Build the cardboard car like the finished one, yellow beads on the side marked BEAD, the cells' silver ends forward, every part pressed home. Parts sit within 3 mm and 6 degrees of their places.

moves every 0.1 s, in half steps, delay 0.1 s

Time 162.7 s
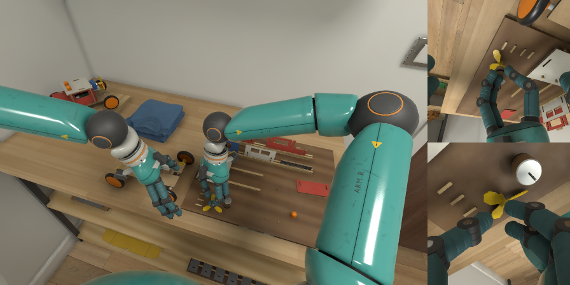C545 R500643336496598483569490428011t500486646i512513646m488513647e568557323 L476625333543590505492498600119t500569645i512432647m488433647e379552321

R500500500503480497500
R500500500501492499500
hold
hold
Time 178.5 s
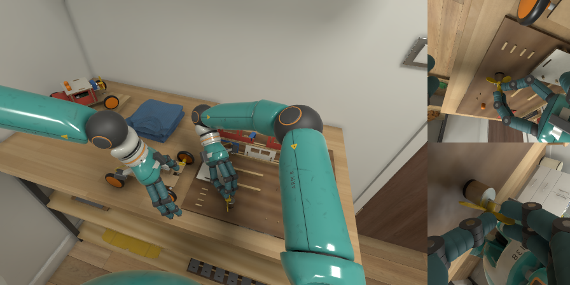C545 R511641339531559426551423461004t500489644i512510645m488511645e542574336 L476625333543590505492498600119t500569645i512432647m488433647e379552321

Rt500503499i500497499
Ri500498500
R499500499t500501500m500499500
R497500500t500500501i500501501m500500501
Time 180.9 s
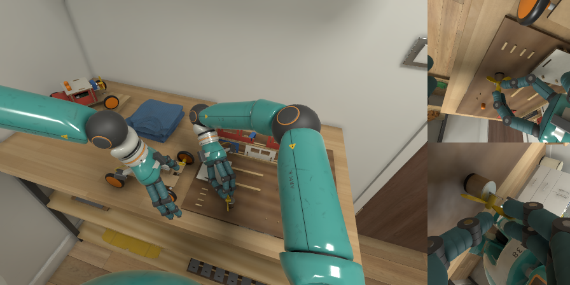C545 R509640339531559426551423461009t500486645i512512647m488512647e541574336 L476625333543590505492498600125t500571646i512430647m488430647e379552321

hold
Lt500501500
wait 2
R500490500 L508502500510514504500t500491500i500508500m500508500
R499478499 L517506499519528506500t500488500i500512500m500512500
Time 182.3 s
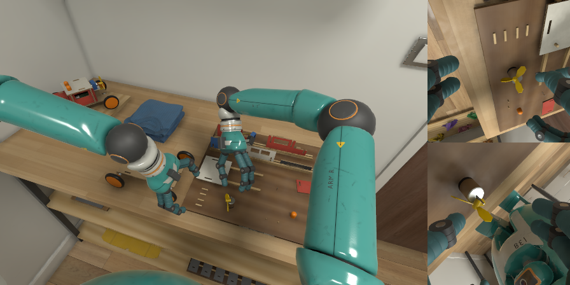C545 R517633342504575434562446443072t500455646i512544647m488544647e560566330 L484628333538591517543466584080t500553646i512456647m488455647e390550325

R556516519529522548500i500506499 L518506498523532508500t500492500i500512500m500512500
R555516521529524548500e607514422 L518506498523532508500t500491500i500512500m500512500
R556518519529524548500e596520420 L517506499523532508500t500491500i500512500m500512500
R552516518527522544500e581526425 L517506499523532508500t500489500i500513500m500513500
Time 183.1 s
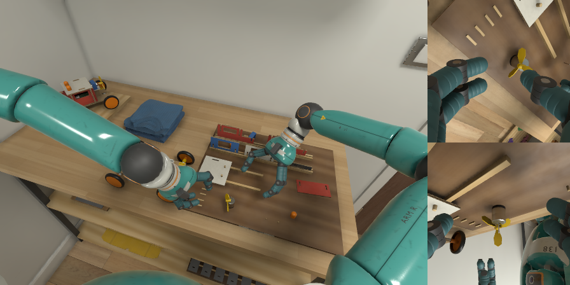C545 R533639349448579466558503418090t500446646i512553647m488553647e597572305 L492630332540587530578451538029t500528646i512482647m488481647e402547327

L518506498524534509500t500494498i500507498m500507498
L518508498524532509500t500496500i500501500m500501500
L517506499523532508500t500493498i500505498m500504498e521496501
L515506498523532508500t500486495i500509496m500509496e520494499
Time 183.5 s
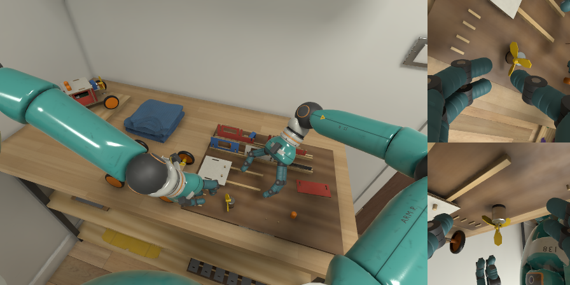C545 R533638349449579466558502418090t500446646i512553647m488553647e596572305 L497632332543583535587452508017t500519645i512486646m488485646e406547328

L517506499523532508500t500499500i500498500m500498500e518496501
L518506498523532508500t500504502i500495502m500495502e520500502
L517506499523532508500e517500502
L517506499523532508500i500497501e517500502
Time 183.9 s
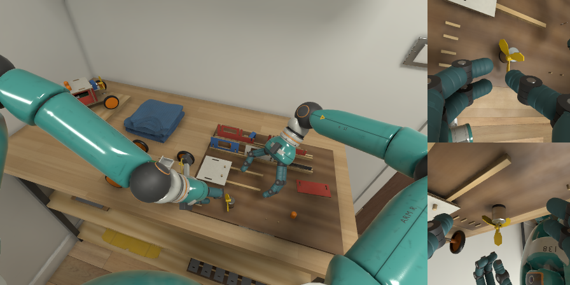C545 R533638349449579466558502418090t500446646i512553647m488553647e596572305 L500633332547580538588458478013t500516645i512486646m488485646e411546328

L517506499523532508500e517502502
L518506498523534508500e516500501
L517506499523534508500e518498498
R500500500 L516504501521530506500
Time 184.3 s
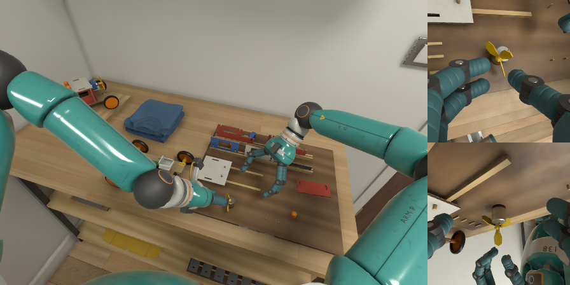C545 R533639349449579466558502418090t500446646i512553647m488553647e596572305 L504634332552576539581469450016t500517645i512484646m488484647e415547328

L511504500513518504500
L503502500504506501500
hold
hold
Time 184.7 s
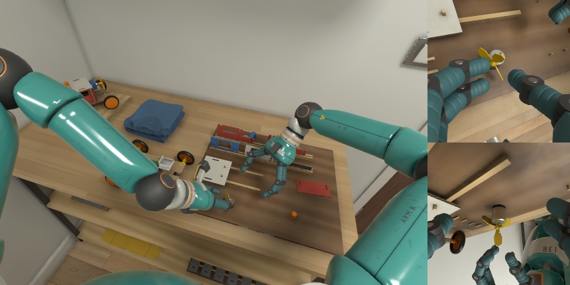C545 R533639349449579466558502418090t500446646i512553647m488553647e596572305 L506635332555574539576476439016t500517645i512484646m488484647e417546328

L500500500
hold
L501502501
L507510507499500501500
L515518514497502503500
L515520514
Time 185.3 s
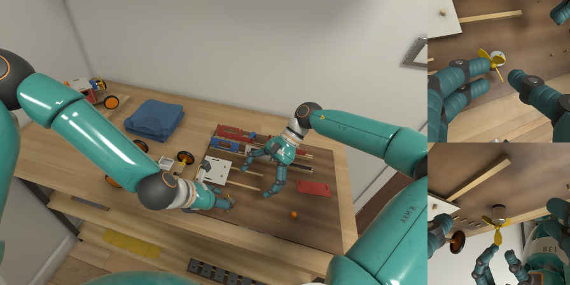C545 R533639349449579466558502418090t500446646i512553647m488553647e596572305 L507636333555575538576476439016t500517645i512484646m488484647e417547329

L513516509497502500500
L510512507
L509510505
L509510505
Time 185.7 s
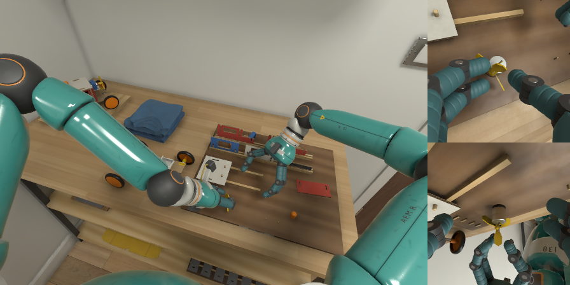C545 R533639349449579466558502418090t500446646i512553647m488553647e596572305 L510639335555575537575475439016t500517645i512484646m488484647e420550331

L507510504
hold
hold
hold
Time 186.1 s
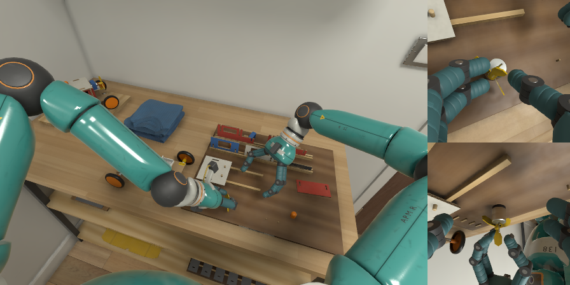C545 R533639349449579466558502418090t500446646i512553647m488553647e596572305 L511641335555575537575475439016t500517645i512484646m488484647e421552331

L499498501
Lt500496500i500504500m500504500
Li500505500m500505500
Lt500495500m500505500
Lt500495500i500505500m500505500
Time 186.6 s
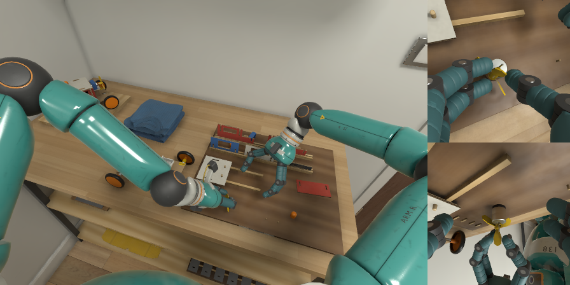C545 R533639349449579466558502418090t500446646i512553647m488553647e596572305 L511641335555575537575475439010t500514645i512487647m488487647e421552331

Lt500501500i500501500m500505500
Lt500501500m500506500
Lt500499500i500502500m500503500
Lt500494499i500504499m500502499
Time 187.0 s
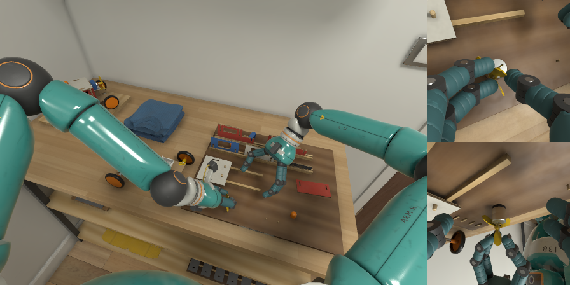C545 R533639349449579466558502418090t500446646i512553647m488553647e596572305 L511641335555575537575475439007t500514646i512488647m488493647e421552331

Lt500494498
Li500505498m500501499
hold
hold
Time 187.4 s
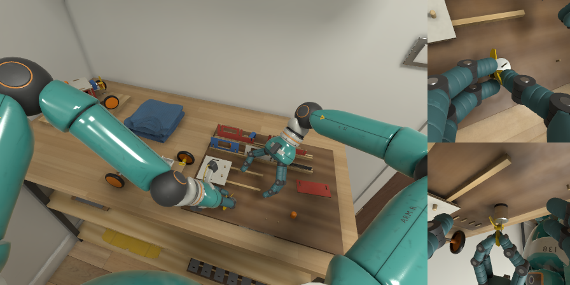C545 R533639349449579466558502418090t500446646i512553647m488553647e596572305 L511641336555575537575475439000t500509644i512491646m488494646e421552331

Lt500498500
L500496500t500497499m500502499
L500488500e501482490
L500478500i500502499
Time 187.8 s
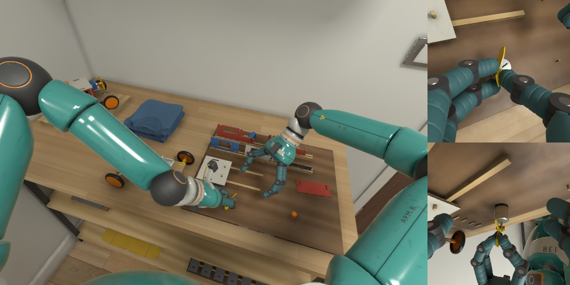C545 R533639349449579466558502418090t500446646i512553647m488553647e596572305 L511640336555575537575475439000t500508644i512492646m488495646e421551331

L500470500
L500462500i500503499
L500456500m500502499e483480487
L500464500e481490494
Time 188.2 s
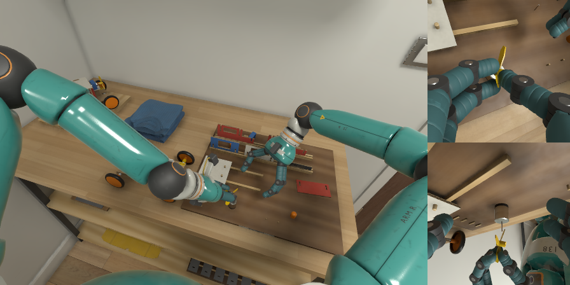C545 R533639349449579466558502418090t500446646i512553647m488553647e596572305 L511633336555575537575475439000t500508644i512493645m488495646e420545328

L500484500t500498499i500502500e491498497
L501496501
hold
Lt500497499m500503499
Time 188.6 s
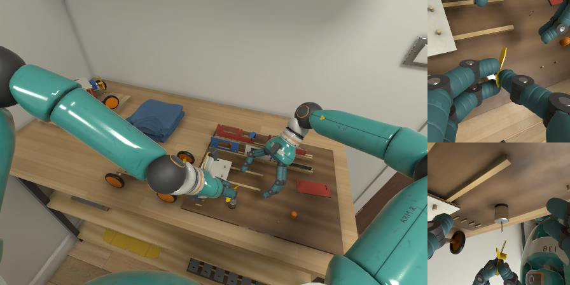C545 R533639349449579466558502418090t500446646i512553647m488553647e596572305 L511629336555575537575475439000t500508644i512493646m488495645e417544327

R499502499501500501500t500510500i500491500m500493500 L501500501507502504500e506502503
R496504496502498504500t500514500i500488500m500489500 L506498503517508511500e516504504
R494504495502496504500t500511500i500488500m500489500 L509494503525512515500i500503499e523504502
R494504495502496504500i500488500m500489500 L510494504526514516500t500497499e524506503
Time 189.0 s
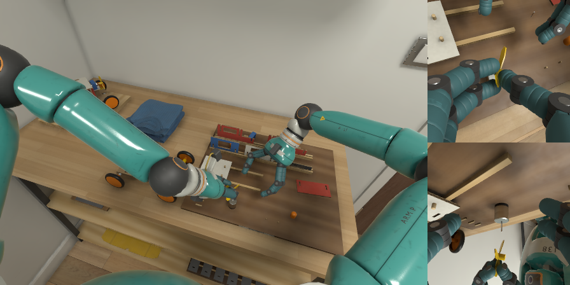C545 R532639348448578466559504419071t500456646i512544646m488545647e597572305 L512629336552575541574485434000t500507644i512493646m488495645e419545327

R493504496502498504500t500503500i500488500m500488500 L509494505528514517500e524508503
R494506497502498504500t500503500i500488500m500488500 L509494505528514517500e526510505
R496506496502496504500t500511500i500495500m500494500 L507496504528512517500t500496499m500503499e527504500
R494504495503496506500t500512500i500495500m500494500 L509496503526512516500e527498498
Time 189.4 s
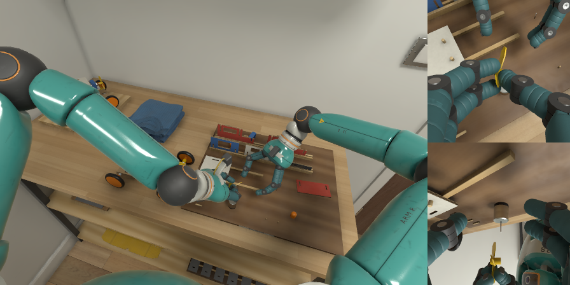C545 R531640347446577466560507420053t500461646i512531647m488532647e597573305 L513628338548572551567508426000t500507644i512493646m488495646e424546328

R494506495502498504500t500502499m500496499 L507496504526514516500i500503499e525506499
R496504496502498504500t500504499i500493499m500492499 L509494505528514517500i500504499m500504499e525504499
R494506495502496504500i500499500m500498500 L509496505528514517500e528502496
R494504495503496506500t500507499i500498499m500498499 L510494504526514516500i500504498e525508499
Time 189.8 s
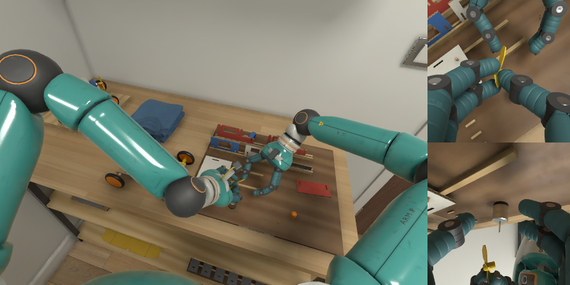C545 R530641346444575465562510422039t500469645i512526646m488526646e597574304 L515627339545567560556531423000t500507644i512493646m488495646e430547328

R494504495t500500501i500501500m500501500 L507496504526512516500e524508501
R494506497502498504500t500500501i500501500m500502500 L507496504526512516500
R494506497502496504500 L507496504528514517500e528496490
R494506495502496504500 L509496505528514517500e523510499
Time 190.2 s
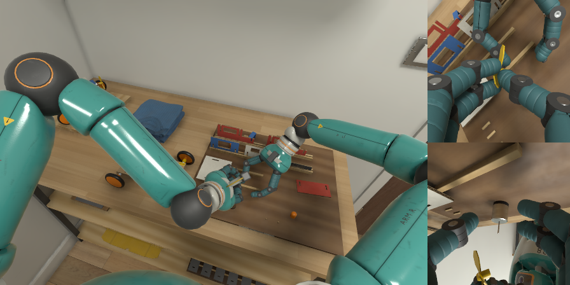C545 R528642345442574465563513424037t500472646i512526646m488526646e598574304 L517625340543559568544552427000t500507644i512494646m488496646e435547327

R494504495503496506500 L509496505526514516500e520510499
R494504497 L507494504526514516500
R494504495503496503500 L507494504526514516500
R494504495502496504500 L507496504528512517500e525496491
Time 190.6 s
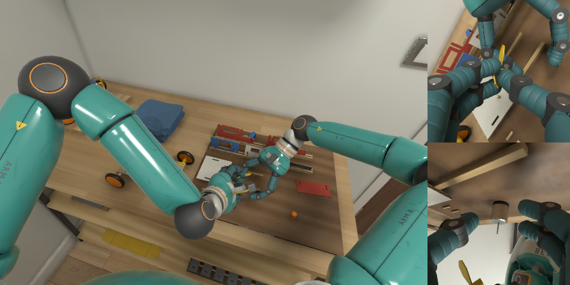C545 R527643344441573465565516425038t500472646i512526646m488527646e598575304 L519624341544550574528571435000t500507644i512494646m488496646e440548326

R496506496502498504500 L509496505528512517500e520510499
R494506497503498506500 L507496507526514516500t500495498i500502499m500504498e514508499
R493506496503496506500 L506498505526514516500e517500494
R494504495502496504500 L507494504526514516500
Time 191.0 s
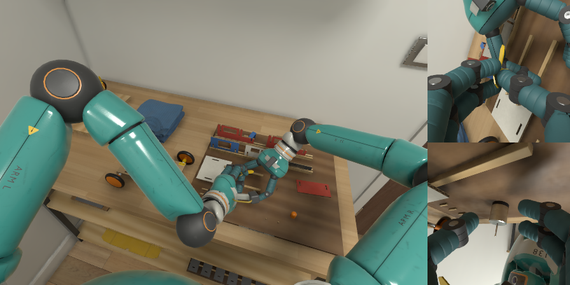C545 R526644343439571465566520427038t500472646i512526646m488527646e598576304 L520623342546540579512585449000t500506644i512494645m488496646e445549324

R496504496 L507496504526514516500t500498499i500502500m500503499
L509496505528514517500t500501500i500500501m500502499
L504498504520510513500
L503498503510504507500t500499500
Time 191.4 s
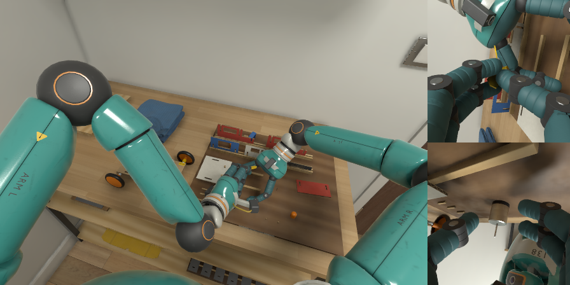C545 R525645343439571464566521428038t500472646i512526646m488527646e598577304 L522622343550530581497594467000t500507644i512495646m488496646e449547321

R500500500501500501500 Lm500501500
L500500500
R501500499500500500500
hold
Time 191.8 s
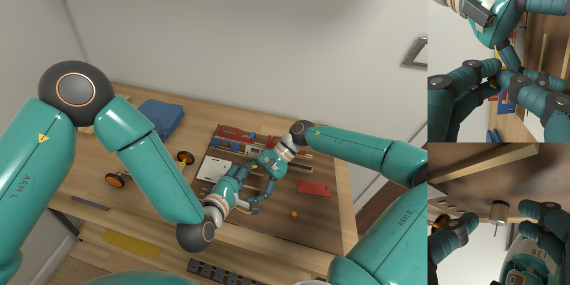C545 R525645343438570465566522429038t500472646i512526646m488527646e598577304 L522622343550529581495595469000t500506645i512495646m488496646e451547320

R499500499t500503500i500498501m500497501 L499500499
R493504496t500504499i500499500m500498500 L491502497509498505500
R487508493t500502500i500498500m500497500 L484502496519494512500e524512495
R487508491t500503499i500498499m500498499 L481504494523492513500e526524502
R487508491500498500500t500500501i500499500m500499500 L481504494523494513500e527520498
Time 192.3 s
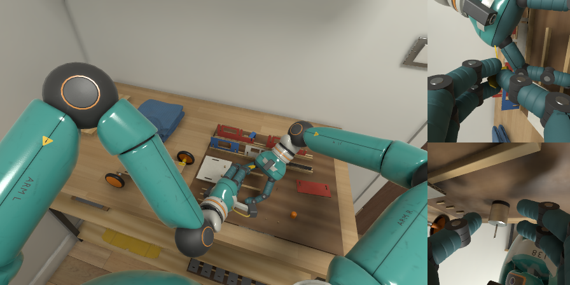C545 R523645342439570465566522429033t500475645i512525646m488525647e598577304 L520622343548526584491597475000t500506645i512495646m488496646e453548320

R486508492t500499500 L480504495522494515500
R486508492t500499500 L481504494522492515500
R487510491 L481506494522492515500
R487510491 L483504495522494512500
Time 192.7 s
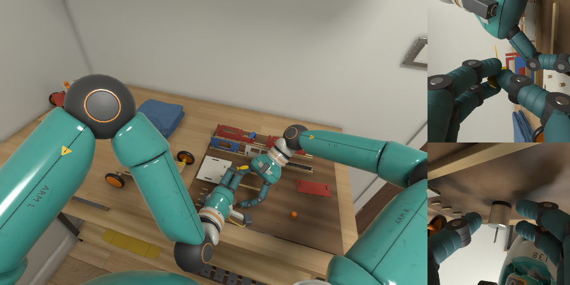C545 R520647340439570464567522429032t500475645i512524646m488524647e598577305 L516622341541516590482598491000t500506645i512495646m488496646e460551318

R486510492 L489502498514496508500
R486512492
R488510495i500503502
R494508497499500501500i500505503
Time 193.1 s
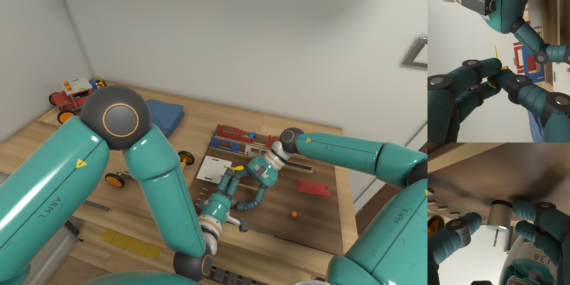C545 R518648338439571464567522429030t500475645i512520644m488524647e597578306 L514623341538509592476597501000t500506645i512495646m488496646e464553315

hold
Ri500507504
Rt500504500i500502503m500496500
Ri500500502m500495500
Rt500505500i500499502m500495500
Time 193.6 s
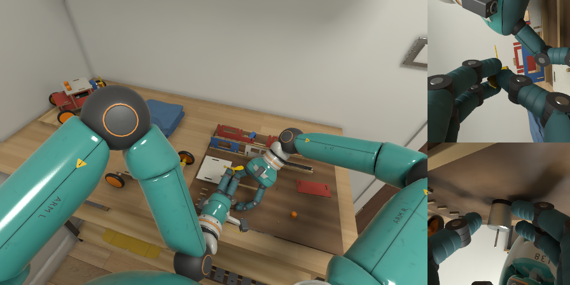C545 R518648338439570463567522429029t500476645i512519645m488523647e597578306 L514623341538509592476597501000t500506645i512495646m488496646e464553315

Rt500504500i500498502m500495500
Rt500504500m500495500
Rt500501500i500502501m500499500
Rt500506498i500499500m500496498
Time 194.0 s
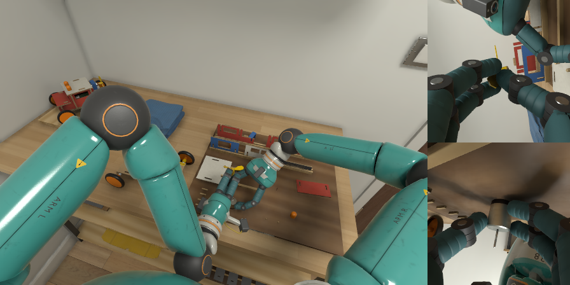C545 R517648338439570463567521429019t500481645i512516645m488518647e597578306 L514623341538509592476597501000t500506645i512495646m488496646e464553315

R499508501t500511496i500495499m500491497 Li500501500m500503499
Rt500514495i500492498m500488496
hold
Rt500513495i500491498m500488496
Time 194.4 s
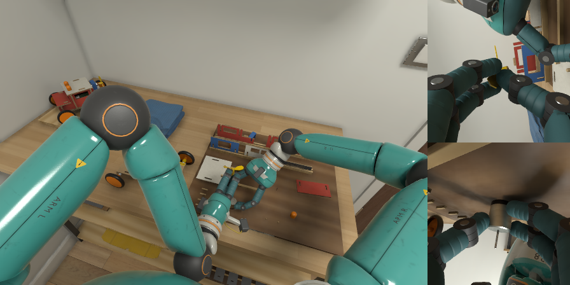C545 R517648338439570463567522429016t500483645i512515645m488517646e597578306 L514623341538509592476597501000t500506645i512495646m488496646e464553315

hold
hold
R499494501500500500500
R500482503497500497500
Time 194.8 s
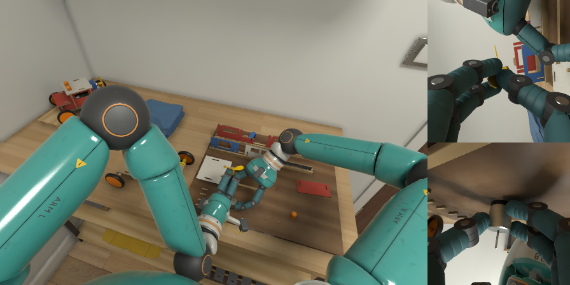C545 R517648338439570463567522429015t500484645i512515645m488517646e597578306 L514623341538509592476597501000t500506645i512495646m488496646e464553315

R505474507490500496500t500510496i500495498m500488496
R509472511483500495500t500507497i500500499m500489496
R510476512479498494500 L508502500
R512478514477498492500e477494525 L516506501
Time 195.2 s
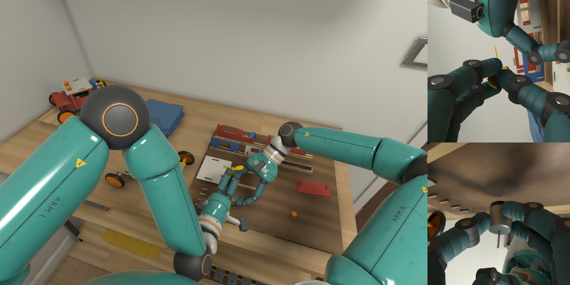C545 R518644339441569458568514428013t500484645i512511644m488518647e596577307 L514623341538509592476597501000t500506645i512495646m488496646e464553315

R512480514478500491500e473494529 L518508501
R512480514477500490500e474494525 L520506499
R512480514476498491500 L520506499
R510482512477498492500 L517506499
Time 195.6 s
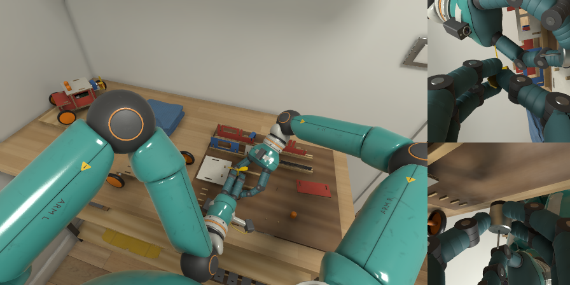C545 R521639342446565447568497427013t500484645i512511644m488518647e591576313 L517624341538509592476597501000t500506645i512495646m488496646e466555314

R506488508487500496500 L510504501
hold
hold
hold
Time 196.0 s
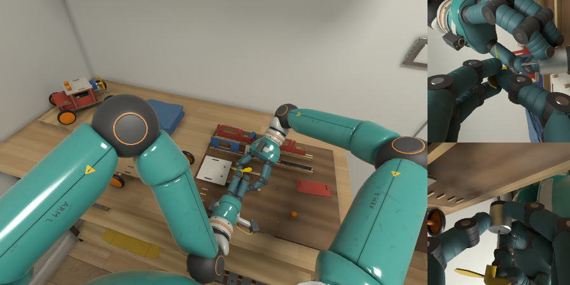C545 R523637343448560440568487428013t500484645i512511644m488518647e587576316 L520625341538509592476597501000t500506645i512495646m488496646e467556314

L501502499499506504500
Ri500500501 L500506497499512510500
L500506497498514511500
L500506497498514511500
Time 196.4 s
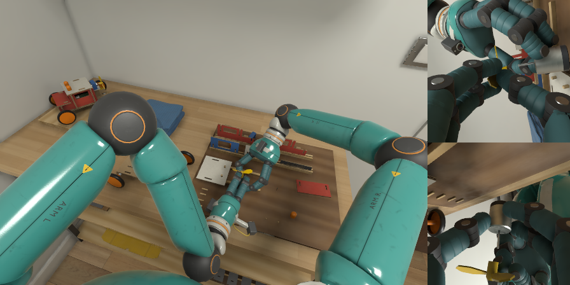C545 R523637343448560440568487428014t500484645i512512644m488518647e587576316 L520626340542511590471596501000t500506645i512495646m488496646e467555314

L500506497498514511500
L500508497498512511500
L500504497499508507500
hold
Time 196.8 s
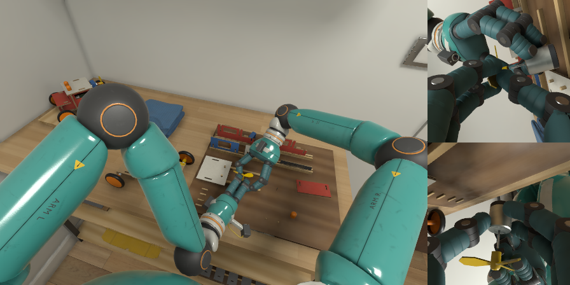C545 R523637343448560440568487428014t500484645i512512645m488518647e587576316 L520627340550516585464593503000t500506645i512495646m488496646e464552314

L500500500
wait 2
L500502500501500501500
L500504500503500503500
L500504500
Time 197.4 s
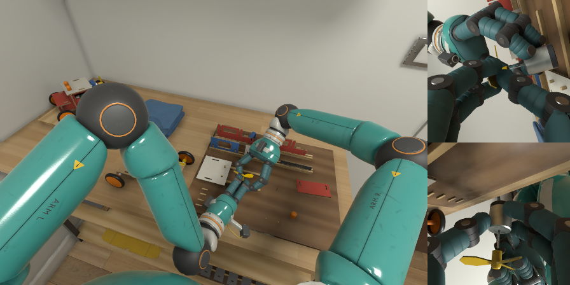C545 R523637343448561440568487428014t500484645i512512645m488518647e587576316 L520628339550516585463593504000t500506645i512495646m488496646e464551314

L500504500
L500504500
L500504497
L500504497
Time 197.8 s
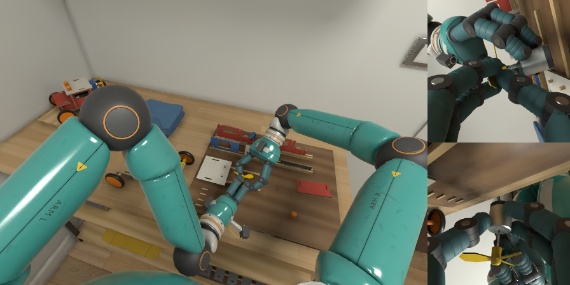C545 R523637343448561440568487428014t500484645i512512645m488518647e587576316 L520628339550516585463593505000t500506645i512495646m488496646e465552313

L500504497
L499504499
Rm500488495 L499504499
L501504499
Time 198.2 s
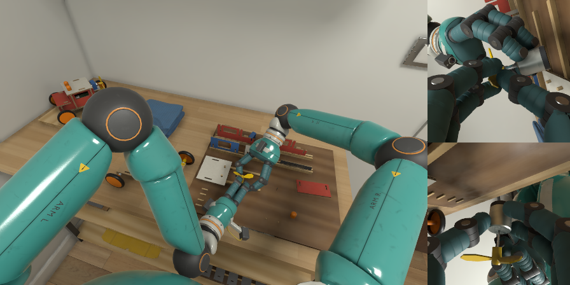C545 R523637343448561440568487428014t500484645i512512645m488518647e587576316 L520629339550516585463593505000t500506645i512495646m488496646e466553314

hold
Rt500505499m500491497
Rt500503499i500501500m500492497
L500500500499500501500
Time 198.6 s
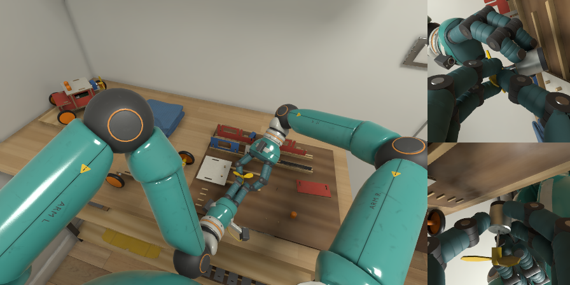C545 R523637343448560440568487428014t500483645i512512645m488517646e587576316 L520630339550516585463593505000t500506645i512495646m488496646e466553313

L499498501490502505500
Rt500505498m500492497 L500494503485502508500e463480520
L500492503481504509500e446484532
L500494503479504511500e440490535
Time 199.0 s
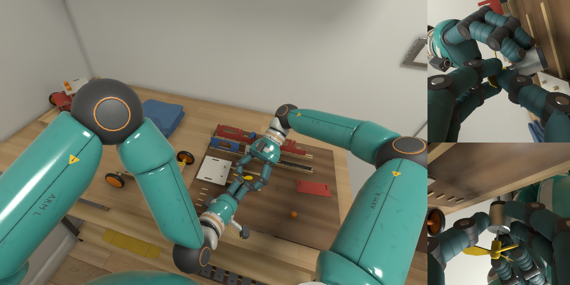C545 R523637343448561440569488428015t500483645i512513645m488517646e587576316 L520629339550524583459591498000t500506645i512495646m488496646e462551315

L500494503481504512500e440498535
L500492503482504511500e446500529
L501494501489502506500e465496517
L500498500
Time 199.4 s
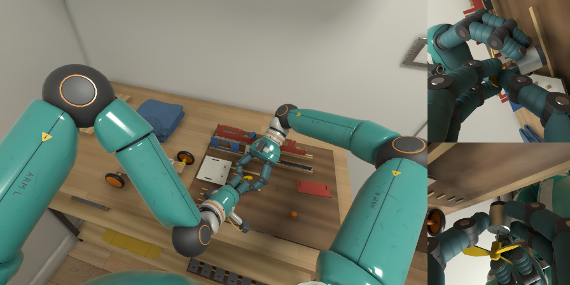C545 R523637343448560440568487428015t500483645i512513645m488517646e587576316 L520628340550540577452587487000t500507645i512495646m488497646e450549323

Lt500497499m500501500
hold
hold
L500500500i500501499m500502499
